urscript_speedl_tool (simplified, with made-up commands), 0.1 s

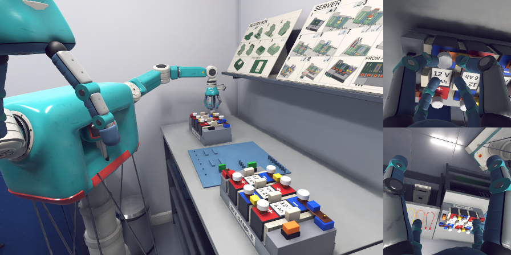R -150 66 207, -1 100 0, 27 0 96, 126, tips 0 -73 123, 72 0 123, 0 72 123, -72 0 123. L 109 326 1315, 0 100 1, 94 0 -35, 36, tips 0 25 123, 25 0 123, 0 -25 123, -24 0 123. Base. Camera 1341, -2 32 95, 100 7 0

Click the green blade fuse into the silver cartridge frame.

right: speedl(in_tool([0.000, 0.000, 0.000, 0.00, 0.00, 0.00]), a=5)
right: rq_move(0)
right: set_thumb([0.000, 0.000, 0.000])
right: set_index([0.000, 0.000, 0.000])
right: set_middle([0.000, 0.000, 0.000])
right: set_ring([0.000, 0.000, 0.000])
left: speedl(in_tool([-0.164, 0.055, -0.001, 0.01, 0.00, -0.23]), a=5)
left: rq_move(179)
left: set_thumb([0.000, 0.000, 0.000])
left: set_index([0.000, 0.000, 0.000])
left: set_middle([0.000, 0.000, 0.000])
left: set_ring([0.000, 0.000, 0.000])
set_base([0.000, 0.000, 0.00])
